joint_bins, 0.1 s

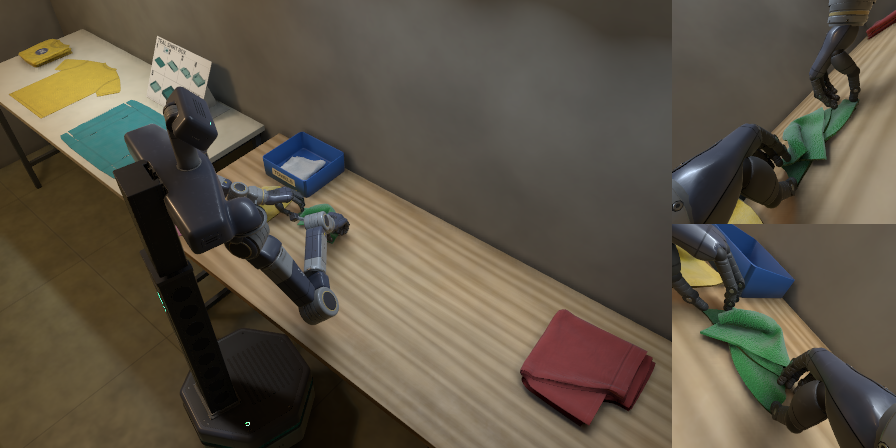R joints 47 39 -97 104 20 -56 26, 453 -15 819, 10 7 -99, 81 57 12, 25, tips 15 27 123, 21 66 125, 4 69 125, -13 63 122, -28 66 110. L joints 96 57 -143 116 -50 -26 94, 407 166 825, 47 -17 -87, -82 29 -50, 23, tips 15 -27 124, 21 -65 126, 4 -66 125, -12 -67 122, -28 -68 109. Torso joints 573. Base. Camera -253 -1320 2305, 35 63 -69, 84 -53 -6

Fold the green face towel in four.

125 133 129 126 137 129 123 73 128 128 128 128 129 128 128 128 128 128 129 128 128 128 127 128 128 128 128 128 128 128 75 128 128 128 128 128 128 128 128 128 128 128 128 128 128 128 128 128 128 128
